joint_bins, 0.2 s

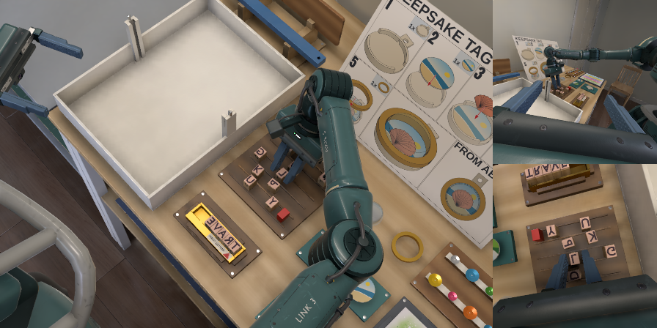R joints 70 28 -70 49 -90 102 -128, 532 -232 36, -37 23 -90, 53 85 0, 26. L joints 41 38 -23 83 -50 83 -69, 491 149 244, -9 -99 -7, -100 9 -1, 110. Torso joints 385. Base. Camera 10 -278 1092, 44 10 -89, 26 -97 2

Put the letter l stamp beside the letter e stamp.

128 128 128 128 128 128 128 4 128 128 128 128 128 128 128 255 128 128 128 128
